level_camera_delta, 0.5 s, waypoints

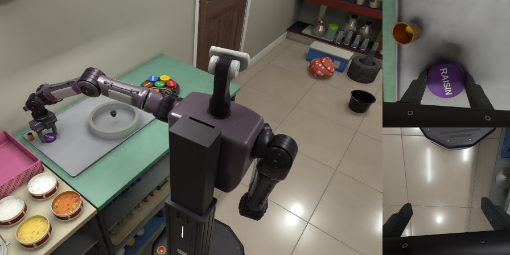R 351 1119 1000, 0 100 0, -86 0 51, 110. L -660 1031 1054, 0 100 0, 54 0 84, 58. Base. Camera 1851, 2 67 74, 100 -3 0

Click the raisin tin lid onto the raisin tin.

R500500500 L523429515501502500490 B500500500
